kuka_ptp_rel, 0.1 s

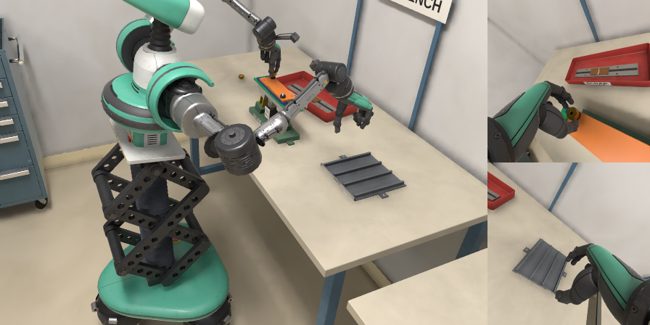R joints 93 88 -64 109 82 -74 22, 490 -410 1073, 1 0 -100, 100 -1 1, 65, tips 15 6 125, 24 86 126, 6 87 125, -10 40 66, -21 39 59. L joints 141 17 -120 104 96 -90 124, 489 68 1045, 2 0 -100, -65 -76 -1, 33, tips 15 -23 124, 24 -71 125, 6 -70 125, -10 -41 65, -22 -40 59. Torso joints 231. Base. Camera -279 -1309 1750, 35 73 -58, 91 -41 2

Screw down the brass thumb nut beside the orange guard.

R: PTP_REL {A1 -0.22, A2 0.10, A3 -0.21, A4 0.10, A5 -0.08, A6 0.32, A7 0.05}
R: GRIP(65.6)
L: PTP_REL {A1 -1.01, A2 -2.47, A3 -0.81, A4 -3.93, A5 3.57, A6 -2.76, A7 5.62}
L: GRIP(32.8)
SET_torso({t1 1.8})
